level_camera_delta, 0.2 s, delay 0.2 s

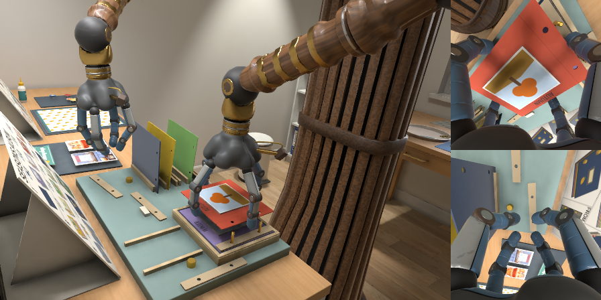R -278 378 875, 10 99 0, -99 10 5, 36, tips 0 -28 179, 28 0 179, 0 27 179, -27 0 179. L 45 438 736, -1 100 0, 58 1 -81, 173, tips 0 96 179, 82 0 179, 0 -97 180, -83 0 179. Base. Camera 531, 4 38 92, 100 -10 0

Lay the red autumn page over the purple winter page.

R487538496501492513499t500500500i500500500m500500500r500500500 L500500501500500500485t500494501i493500501m500507501r508500500 B500500500
